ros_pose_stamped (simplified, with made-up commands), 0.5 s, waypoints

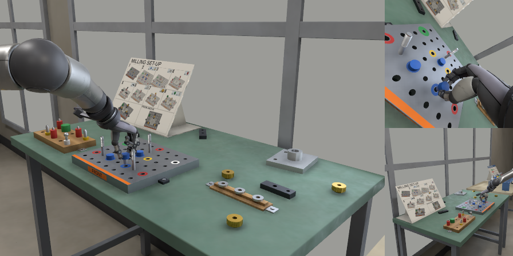R 475 -312 62, 0 0 -100, 97 -25 0, 17, tips 12 24 104, 19 53 105, 5 54 105, -8 36 47. Base. Camera -260 -967 421, 83 49 -28, 51 -86 0
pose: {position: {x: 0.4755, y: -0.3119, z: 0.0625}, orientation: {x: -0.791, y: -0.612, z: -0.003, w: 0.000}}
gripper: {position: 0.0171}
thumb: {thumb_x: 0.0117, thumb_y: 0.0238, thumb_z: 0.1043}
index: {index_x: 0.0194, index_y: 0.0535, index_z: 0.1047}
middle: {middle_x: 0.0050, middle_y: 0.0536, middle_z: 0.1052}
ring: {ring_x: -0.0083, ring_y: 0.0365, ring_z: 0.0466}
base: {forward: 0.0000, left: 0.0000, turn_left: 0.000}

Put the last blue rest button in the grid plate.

pose: {position: {x: 0.4749, y: -0.3119, z: 0.0531}, orientation: {x: -0.790, y: -0.612, z: -0.003, w: -0.001}}
gripper: {position: 0.0026}
thumb: {thumb_x: 0.0131, thumb_y: 0.0372, thumb_z: 0.1004}
index: {index_x: 0.0185, index_y: 0.0469, index_z: 0.1026}
middle: {middle_x: 0.0048, middle_y: 0.0466, middle_z: 0.1022}
ring: {ring_x: -0.0082, ring_y: 0.0361, ring_z: 0.0469}
base: {forward: 0.0000, left: -0.0001, turn_left: 0.000}
